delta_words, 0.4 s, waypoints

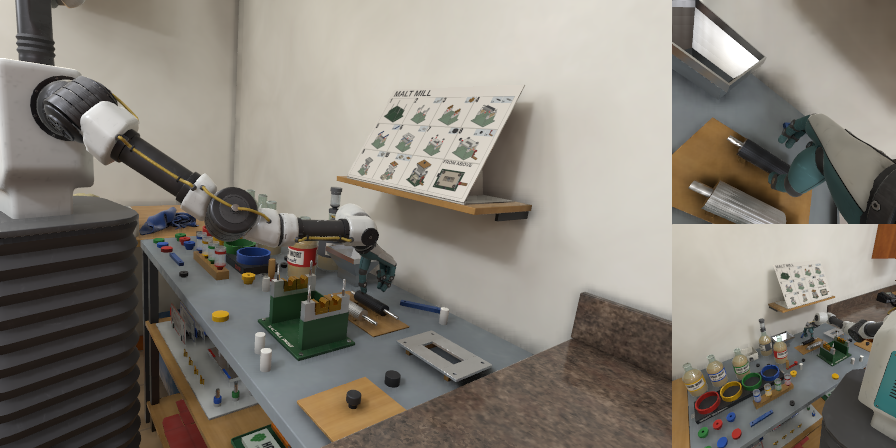R 135 405 1074, 0 100 0, 82 0 57, 46, tips 15 16 124, 24 77 126, 6 77 125, -10 40 66, -22 39 60. Base. Camera 471, 2 22 98, 100 -8 0

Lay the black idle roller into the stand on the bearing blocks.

R left 1 down 36 tipaway 0t500501500i500500500r500500500l501500499 B500500500
